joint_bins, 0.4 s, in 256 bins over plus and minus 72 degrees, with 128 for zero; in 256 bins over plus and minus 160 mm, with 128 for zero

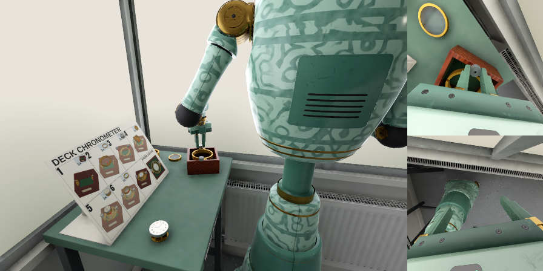R joints -10 2 -16 121 54 -142 54, 262 -171 159, 1 0 -100, 28 -96 0, 110. L joints -15 27 9 101 62 -107 65, 264 414 90, 0 0 -100, 55 -83 0, 23. Torso joints 585. Base. Camera -682 196 517, 91 19 -36, 20 -98 -2

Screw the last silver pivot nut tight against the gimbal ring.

128 128 128 128 128 128 128 255 127 146 112 128 134 142 52 30 128 128 128 128
